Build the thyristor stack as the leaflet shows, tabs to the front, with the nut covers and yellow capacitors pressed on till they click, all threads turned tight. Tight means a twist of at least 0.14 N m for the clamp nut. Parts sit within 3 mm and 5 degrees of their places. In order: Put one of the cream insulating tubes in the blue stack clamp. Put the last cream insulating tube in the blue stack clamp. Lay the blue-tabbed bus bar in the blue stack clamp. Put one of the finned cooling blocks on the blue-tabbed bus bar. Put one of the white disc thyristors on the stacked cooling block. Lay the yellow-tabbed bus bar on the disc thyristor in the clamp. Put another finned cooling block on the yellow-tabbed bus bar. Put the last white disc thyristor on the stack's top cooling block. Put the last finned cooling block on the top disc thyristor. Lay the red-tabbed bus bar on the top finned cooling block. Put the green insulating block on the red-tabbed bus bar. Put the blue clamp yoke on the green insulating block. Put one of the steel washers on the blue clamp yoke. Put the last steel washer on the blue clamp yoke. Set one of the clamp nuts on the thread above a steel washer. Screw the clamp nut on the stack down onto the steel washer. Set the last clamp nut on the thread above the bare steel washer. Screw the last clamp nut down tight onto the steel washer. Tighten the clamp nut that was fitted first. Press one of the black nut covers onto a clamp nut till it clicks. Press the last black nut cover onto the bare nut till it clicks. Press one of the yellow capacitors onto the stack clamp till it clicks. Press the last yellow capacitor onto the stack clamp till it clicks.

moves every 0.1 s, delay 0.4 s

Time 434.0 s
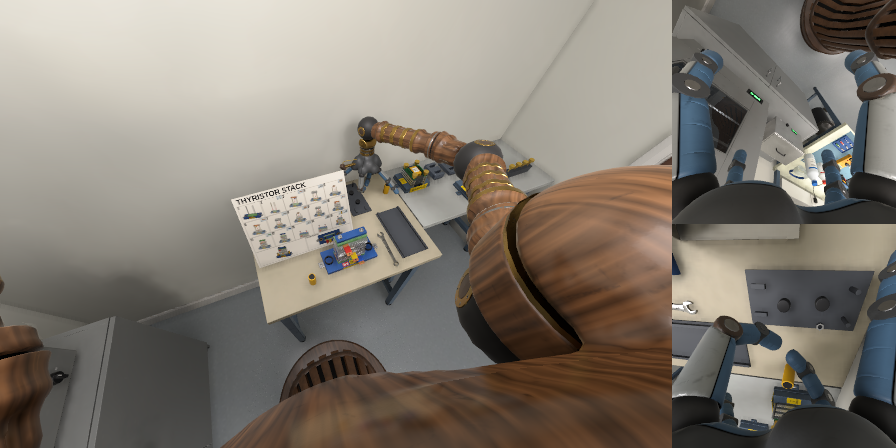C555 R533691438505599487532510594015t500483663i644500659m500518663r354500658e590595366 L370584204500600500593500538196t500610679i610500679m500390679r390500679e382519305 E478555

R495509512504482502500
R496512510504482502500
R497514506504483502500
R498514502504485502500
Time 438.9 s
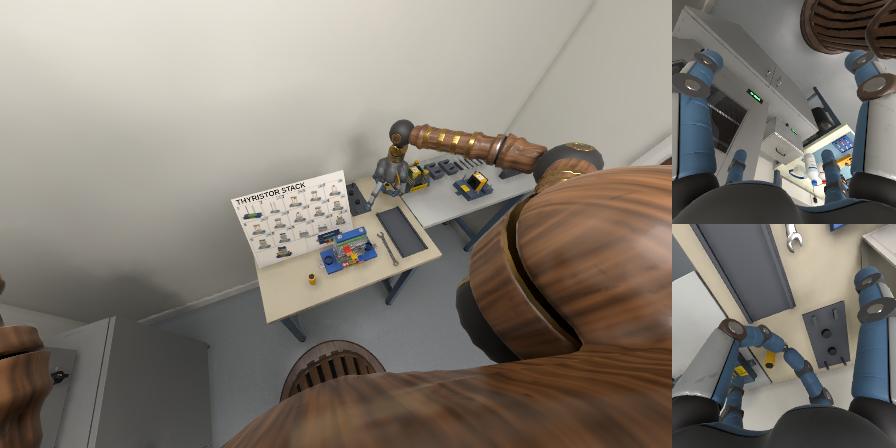C555 R554675411500600501424499565006t500487662i620500676m500513663r384500677e632580342 L370584204500600500593500538196t500610679i610500679m500390679r390500679e381520305 E478555

R474484452498483500500
R468486456498482500500
R463489459499482500500e485496518
R458493463499483500500e477496526
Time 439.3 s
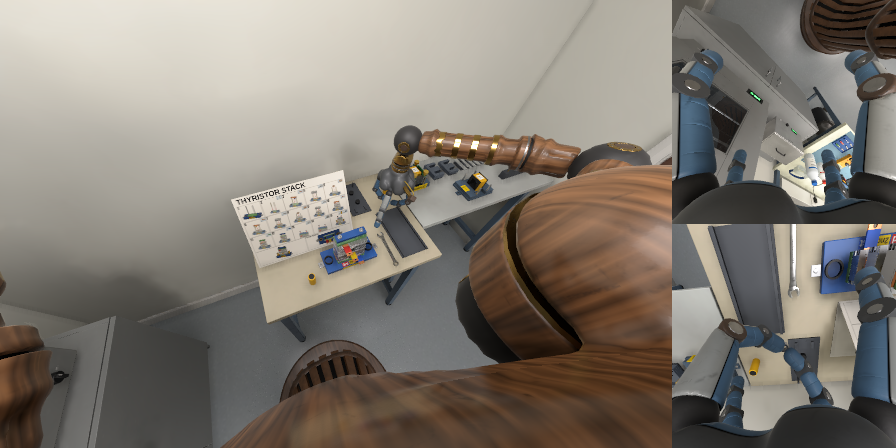C555 R550667390500600501410500543006t500487662i620500676m500513663r384500677e638574336 L370584204500600500593500538196t500610679i610500679m500390679r390500679e382520306 E478555

R457497467499483500500
R463504475499485500500
R473510484499489500500
R486508491499494501500
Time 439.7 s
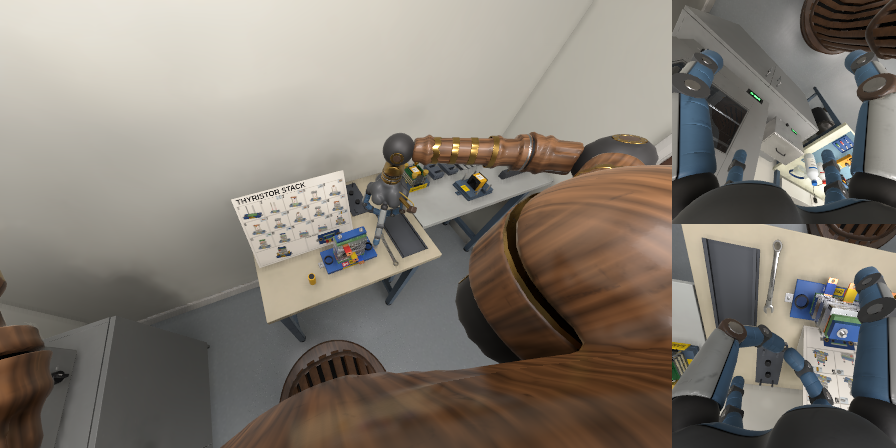C555 R537661372500600501402500517006t500487662i620500676m500513663r384500677e633572343 L370583204500600500593500538196t500610679i610500679m500390679r390500679e382520306 E478555

hold
hold
hold
hold
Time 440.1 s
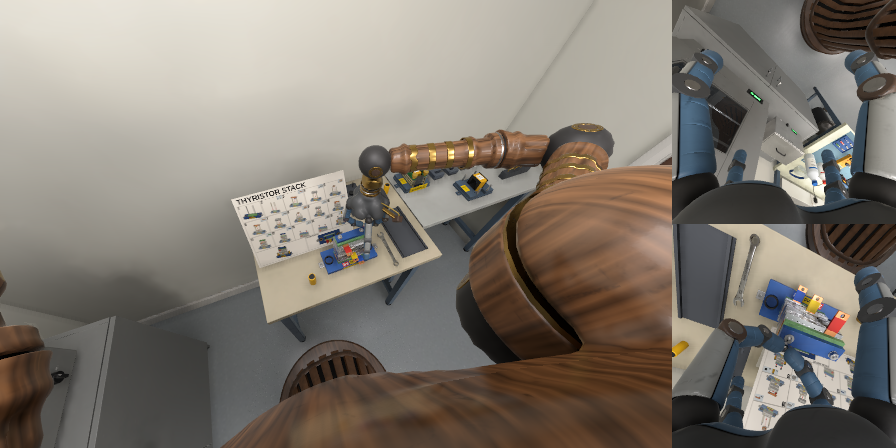C555 R523664362501600500400501498006t500487662i620500676m500513663r384500677e624575350 L370584204500600500593500538196t500610679i610500679m500390679r390500679e382520305 E478555

R500500500
R500501500
R500502499
R500503498
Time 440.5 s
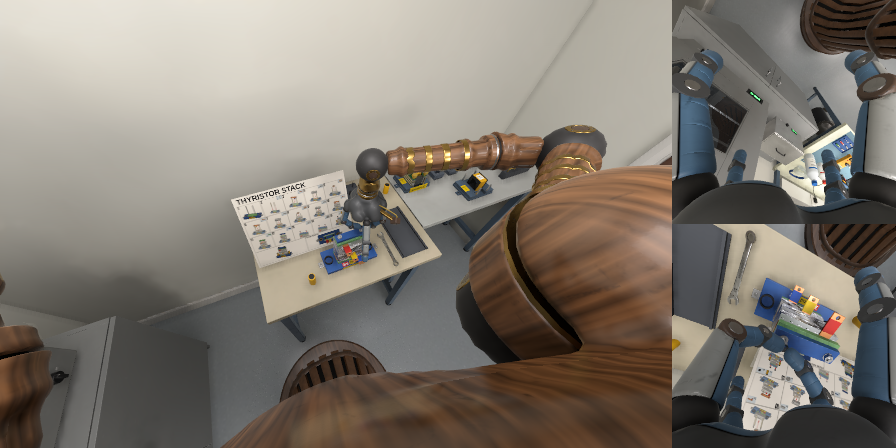C555 R522664362500600500400500497006t500487662i620500676m500513663r384500677e624575350 L370584204500600500593500538196t500610679i610500679m500390679r390500679e382520306 E478555

R501504498i498500500m499494496r501500500
R500504499
R500503499i498500501
R500499499i498500501
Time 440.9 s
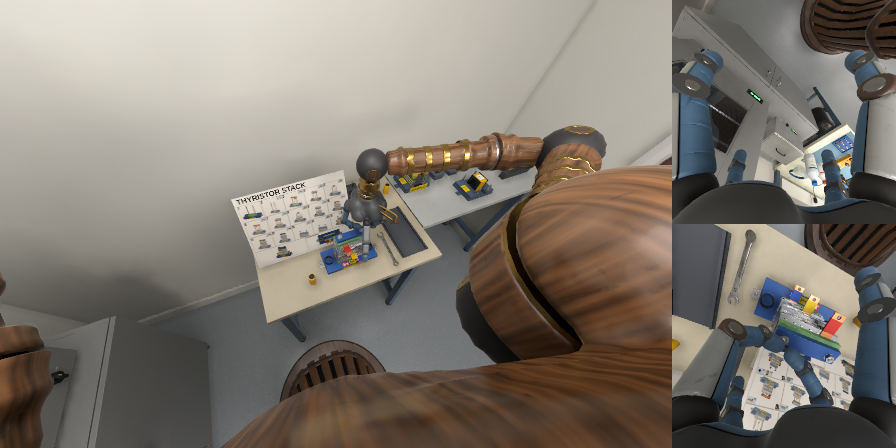C555 R523665362500600499400500497006t500487662i620500676m500513663r384500677e624576350 L370584204500600500593500538196t500610679i610500679m500390679r390500679e382520305 E478555

hold
hold
hold
hold
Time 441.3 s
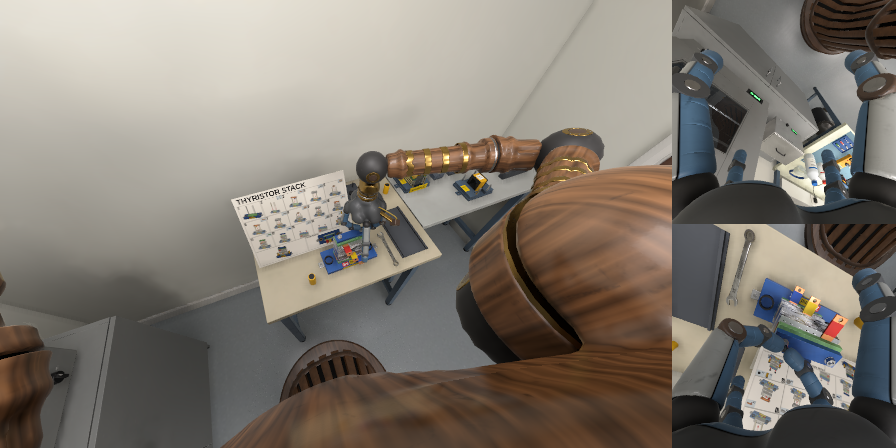C555 R523666362500600500400500497006t500487663i617500677m500513663r385500677e624577350 L370584204500600500593500538196t500610679i610500679m500390679r390500679e382520306 E478555

hold
R500499500
R500499501501504499500t500506496i503500499m499491493r496500499
R500499501501521499500t500509493m499486489
R500500500500540500500i501500499r499500500
R500500500500549500500t500510493i498500500e501521495
R500500500500551500500r502500501
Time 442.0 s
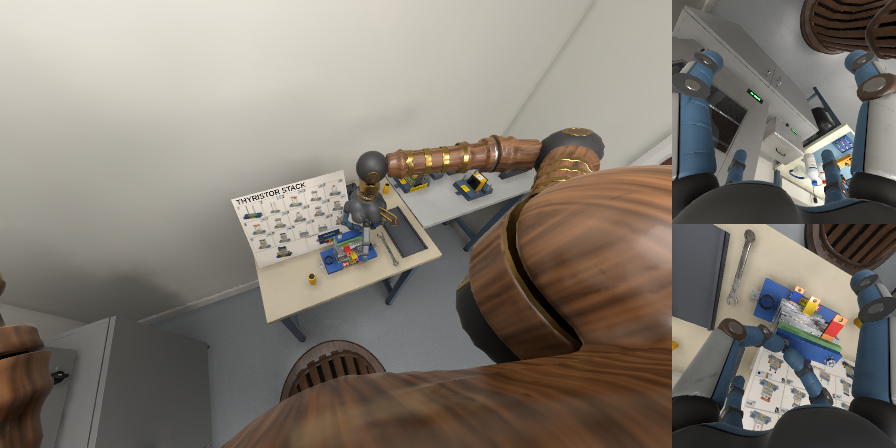C555 R523666362501600500400501500006t500487663i616500677m500513663r384500677e624577350 L370584204500600500593500538196t500610679i610500679m500390679r390500679e382520306 E478555

R500500500501551499500i499500501r502500501
R500500500501550499500e500523494
R501500500500550500500
R501500500500551500500e499524492
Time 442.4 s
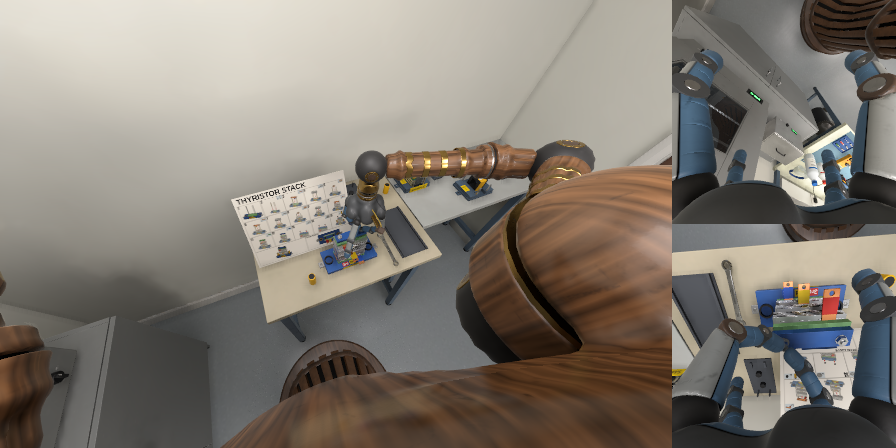C555 R522666362501600499421501562006t500487663i616500676m500513663r383500677e625585348 L370584204500600500593500538196t500610679i610500679m500390679r390500679e382520306 E478555

R501500500500550499500
R501500499501550499500
R501500499501550500500e495524491
R501500499500550500500
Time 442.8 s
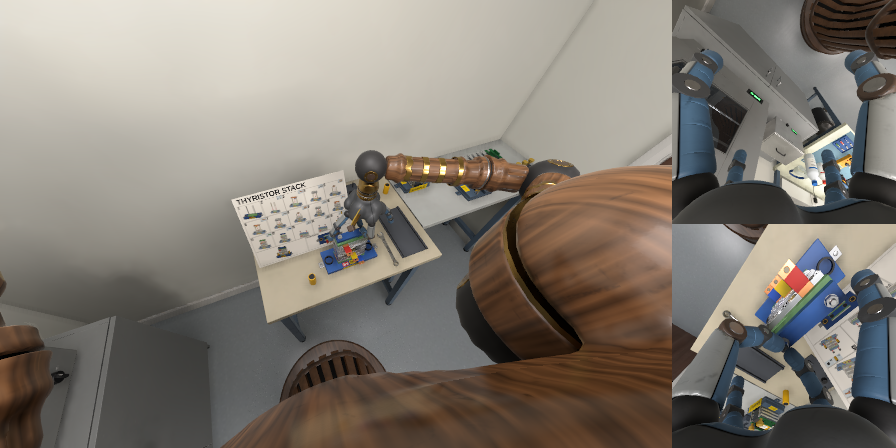C555 R523666363501600499486501599006t500487663i616500677m500513663r384500677e625595344 L370584204500600500593500538196t500610679i610500679m500390679r390500679e382520306 E478555

R501500499500550500500
R501500499500546499500e493525491
R501500498500529499500
hold
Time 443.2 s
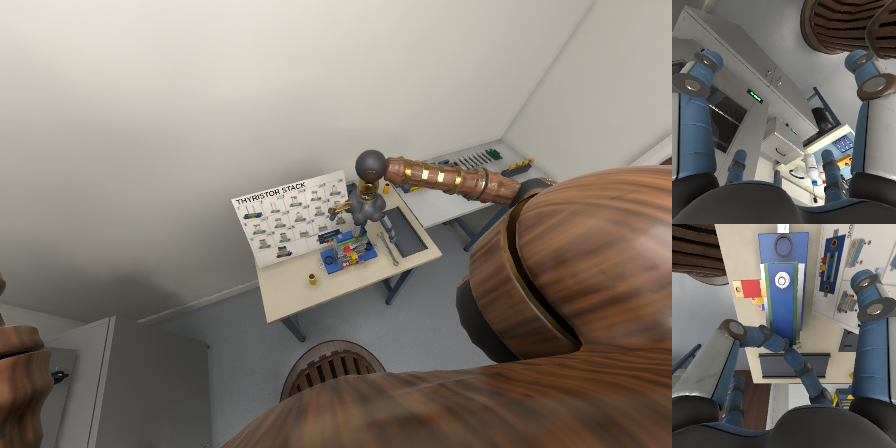C555 R523666363500600498558501581006t500488663i616500677m500513663r384500677e623606340 L370584204500600500593500538196t500610679i610500679m500390679r390500679e382520306 E478555

hold
hold
Rt500505496m499492494e501493504
R501499498500496500500t500500501m500499500e503486507
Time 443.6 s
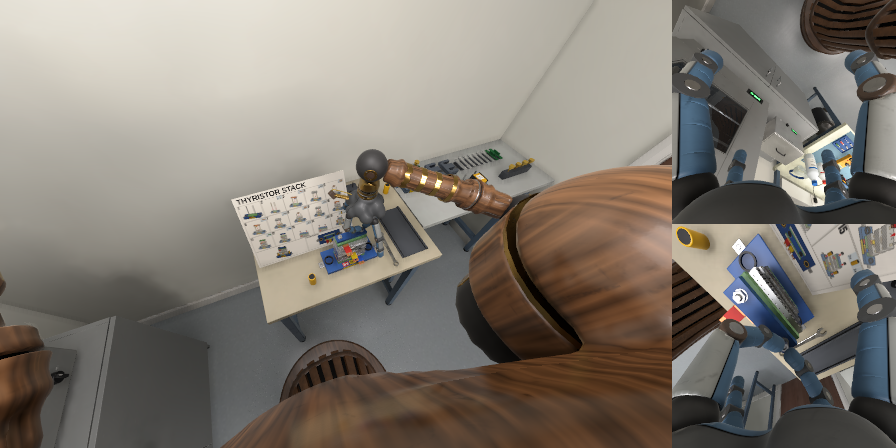C555 R523666363500600498588501548006t500488663i616500677m500513663r384500677e622614337 L370584204500600500593500538196t500610679i610500679m500390679r390500679e382520306 E478555

R501499498500478500500t500499500m500501500e504479510
R500499499500459501500t500498500m500502500
R500499499500450501500t500497499m500503500e503473512
R500499499500449501500t500497500m500504500
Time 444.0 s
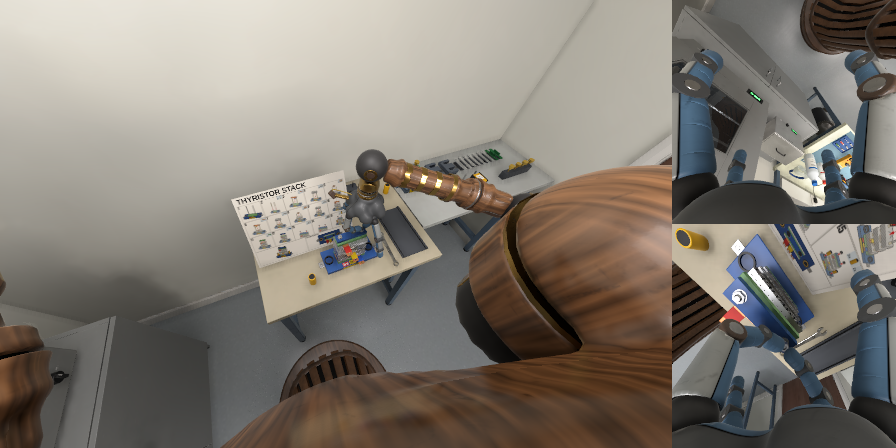C555 R523666363500600498587501549006t500487663i616500677m500513663r384500677e623611338 L370584204500600500593500538196t500610679i610500679m500390679r390500679e382520305 E478555

R500499499500449501500i509500496r492500496
R500499499500449501500i517500491r483500490e500475510
R500499498500450500500t500499500i517500490r481500489
R500499499500450500500i513500491r484500489
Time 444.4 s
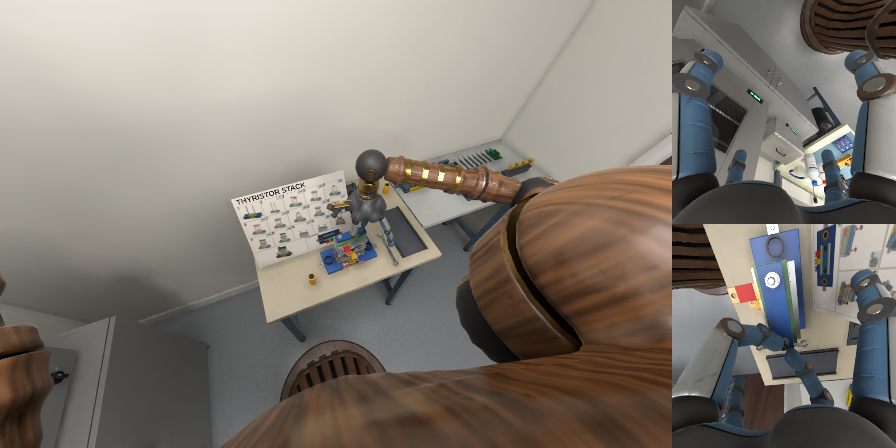C555 R523666363500600499536501593012t500484663i616500677m500516663r384500677e624600343 L370584204500600500593500538196t500610679i610500679m500390679r390500679e382520306 E478555

R500499499499450501500i511500492r486500490e497478509
R500499499499451501500i511500491r490500492
R500499499500452501500i508500493
R500499499500452501500i504500496e497480507
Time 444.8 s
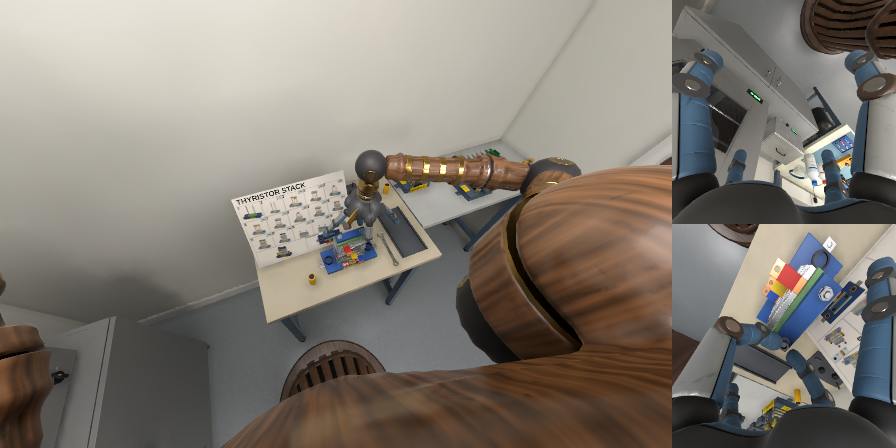C555 R523666363501600499461501592015t500483663i634500667m500518663r365500666e624590346 L370584204500600500593500538196t500610679i610500679m500390679r390500679e382520306 E478555

R500499499500452500500i505500496r499500499
R500499499500452500500r499500499
R500499498499453501500e496481506
R501499499500453501500i501500499
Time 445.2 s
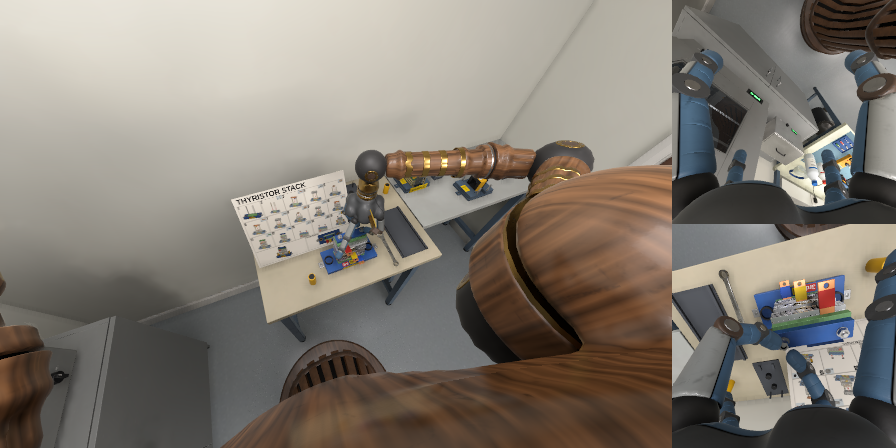C555 R522666363501600499409501541015t500483663i641500662m500518663r355500659e624580349 L370584204500600500593500538196t500610679i610500679m500390679r390500679e382520305 E478555

R501499499500452500500
R500499498500452500500e495483506
R500499499500452501500
R500499499500452501500
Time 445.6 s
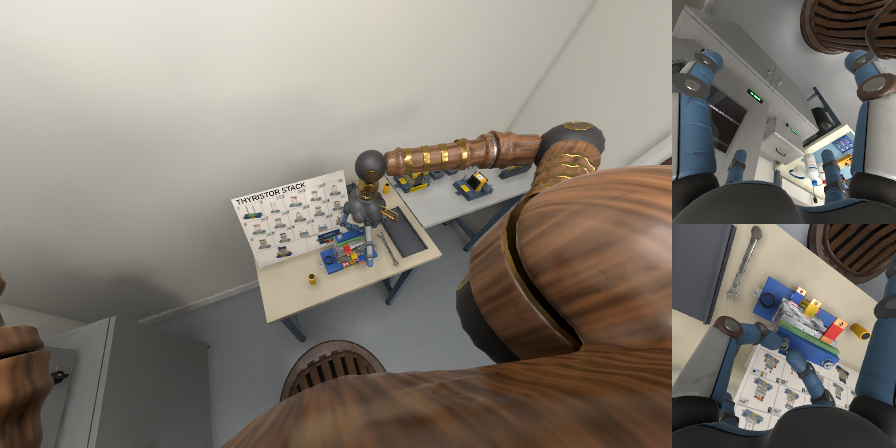C555 R523666363501600499404500470015t500483663i646500657m500518663r354500658e623572352 L370584204500600500593500538196t500610679i610500679m500390679r390500679e382520305 E478555

R500499499500452501500e495483504
R500499499500452500500
R500499499500452500500
R500499499499452501500
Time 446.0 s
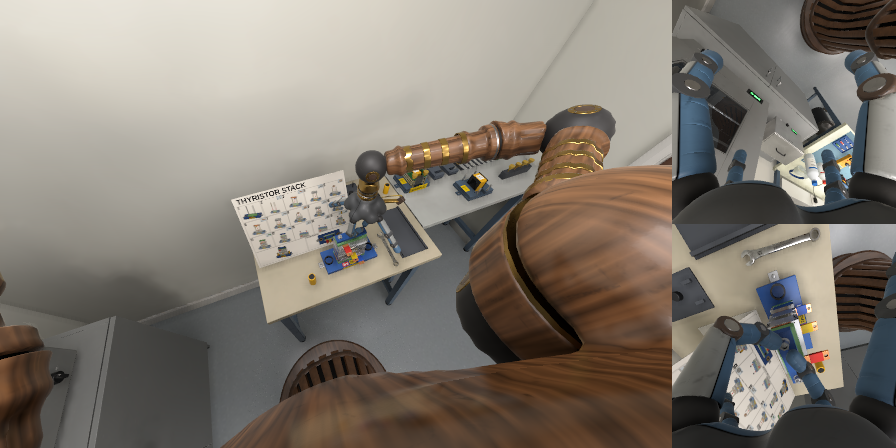C555 R523666363500600499449500414015t500483663i646500657m500518663r354500658e622565353 L370584204500600500593500538196t500610679i610500679m500390679r390500679e382520305 E478555

R501499499499453501500e495485503
R501499499500453501500
R500500499500452501500
R500500499500453500500
